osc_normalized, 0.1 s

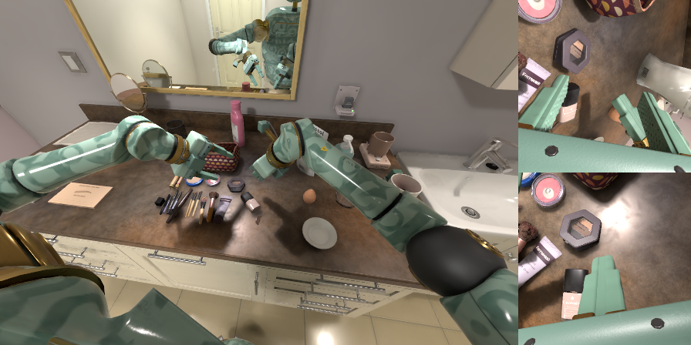R 517 229 86, 14 54 -83, 97 -24 0, 0. L 465 323 118, 61 -37 -70, 62 -33 72, 72. Camera 169 39 472, 64 34 -69, 47 -88 0

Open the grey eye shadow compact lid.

[0.000, 0.000, 0.000, 0.000, 0.000, 0.000, 1.00, 0.022, -0.016, -0.071, 0.002, -0.002, -0.010, -0.31]
